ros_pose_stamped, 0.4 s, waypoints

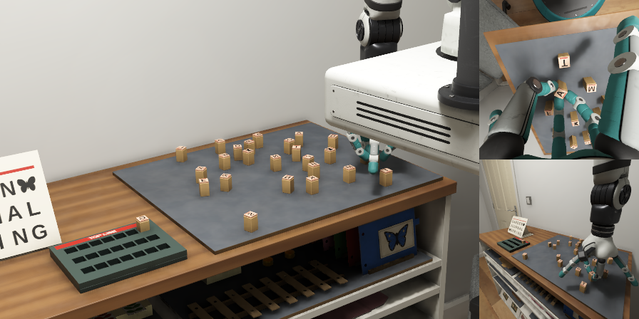R 433 -173 907, 0 0 -100, 91 41 0, 17, tips 0 -16 147, 110 -36 131, 10 14 147, -9 12 147, -110 -36 131. Base. Camera -535 853 1444, 76 -54 -36, -59 -80 -4
pose: {position: {x: 0.4325, y: -0.1730, z: 0.9066}, orientation: {x: 0.545, y: 0.839, z: 0.003, w: 0.000}}
gripper: {position: 0.0167}
thumb: {thumb_x: 0.0000, thumb_y: -0.0163, thumb_z: 0.1467}
index: {index_x: 0.1104, index_y: -0.0355, index_z: 0.1314}
middle: {middle_x: 0.0102, middle_y: 0.0143, middle_z: 0.1470}
ring: {ring_x: -0.0091, ring_y: 0.0123, ring_z: 0.1465}
little: {little_x: -0.1104, little_y: -0.0355, little_z: 0.1314}
base: {forward: 0.0000, left: 0.0000, turn_left: 0.000}

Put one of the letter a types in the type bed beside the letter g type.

pose: {position: {x: 0.4423, y: -0.1294, z: 0.9398}, orientation: {x: 0.509, y: 0.861, z: 0.002, w: 0.000}}
gripper: {position: 0.0148}
thumb: {thumb_x: 0.0000, thumb_y: -0.0157, thumb_z: 0.1465}
index: {index_x: 0.1094, index_y: -0.0355, index_z: 0.1324}
middle: {middle_x: 0.0095, middle_y: 0.0133, middle_z: 0.1466}
ring: {ring_x: -0.0093, ring_y: 0.0117, ring_z: 0.1467}
little: {little_x: -0.1094, little_y: -0.0355, little_z: 0.1323}
